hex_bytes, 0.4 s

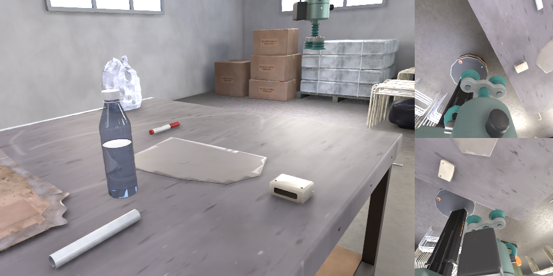R 235 37 725, 0 100 0, -5 0 100, 40. L 126 -36 304, 0 100 0, -9 0 100, 40. Camera 317, -1 31 95, 100 3 0

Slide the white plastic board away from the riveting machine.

B408BEAE78077F09F2000800800800800800800000
